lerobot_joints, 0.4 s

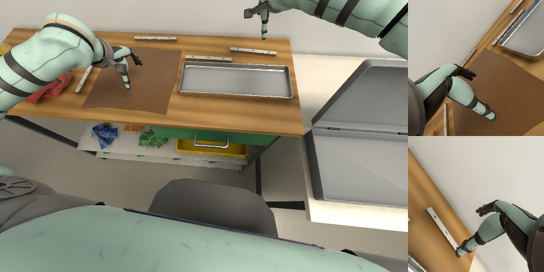R joints 96 37 -78 72 72 -71 74, 697 -75 973, 18 -12 -98, 97 18 16, 81, tips 13 -10 103, 18 89 104, 3 90 105. L joints 31 74 -17 127 80 -93 79, 472 304 930, 0 0 -100, -100 0 0, 81, tips 13 10 103, 18 -89 104, 3 -89 105. Torso joints 213. Base. Head 10 58. Camera 142 13 1310, 38 9 -92, 17 -99 -3
{"right_j1.pos": 95.8, "right_j2.pos": 37.5, "right_j3.pos": -77.8, "right_j4.pos": 71.6, "right_j5.pos": 71.7, "right_j6.pos": -71.3, "right_j7.pos": 73.6, "right_grip.pos": 100, "right_thumb_x.pos": 12.7, "right_thumb_y.pos": -10.4, "right_thumb_z.pos": 103.3, "right_index_x.pos": 17.8, "right_index_y.pos": 89.1, "right_index_z.pos": 104.2, "right_middle_x.pos": 3.4, "right_middle_y.pos": 89.7, "right_middle_z.pos": 105.2, "left_j1.pos": 31.3, "left_j2.pos": 74.3, "left_j3.pos": -17.4, "left_j4.pos": 127.3, "left_j5.pos": 80.4, "left_j6.pos": -92.6, "left_j7.pos": 78.7, "left_grip.pos": 100, "left_thumb_x.pos": 12.7, "left_thumb_y.pos": 10.3, "left_thumb_z.pos": 103.3, "left_index_x.pos": 17.8, "left_index_y.pos": -89.0, "left_index_z.pos": 104.3, "left_middle_x.pos": 3.4, "left_middle_y.pos": -89.5, "left_middle_z.pos": 105.3, "t1.pos": 213.1, "forward.pos": 0.0, "left.pos": 0.0, "turn_left.pos": 0.0, "pan.pos": 9.7, "tilt.pos": 57.9}

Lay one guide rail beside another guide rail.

{"right_j1.pos": 94.7, "right_j2.pos": 35.7, "right_j3.pos": -76.1, "right_j4.pos": 68.6, "right_j5.pos": 81.9, "right_j6.pos": -77.3, "right_j7.pos": 81.7, "right_grip.pos": 100, "right_thumb_x.pos": 12.6, "right_thumb_y.pos": -10.3, "right_thumb_z.pos": 103.3, "right_index_x.pos": 17.8, "right_index_y.pos": 89.0, "right_index_z.pos": 104.3, "right_middle_x.pos": 3.4, "right_middle_y.pos": 89.6, "right_middle_z.pos": 105.3, "left_j1.pos": 31.3, "left_j2.pos": 74.3, "left_j3.pos": -17.4, "left_j4.pos": 127.3, "left_j5.pos": 80.4, "left_j6.pos": -92.6, "left_j7.pos": 78.7, "left_grip.pos": 100, "left_thumb_x.pos": 12.7, "left_thumb_y.pos": 10.3, "left_thumb_z.pos": 103.3, "left_index_x.pos": 17.8, "left_index_y.pos": -89.0, "left_index_z.pos": 104.3, "left_middle_x.pos": 3.4, "left_middle_y.pos": -89.5, "left_middle_z.pos": 105.3, "t1.pos": 213.1, "forward.pos": 0.0, "left.pos": 0.0, "turn_left.pos": 0.0, "pan.pos": 9.7, "tilt.pos": 57.9}
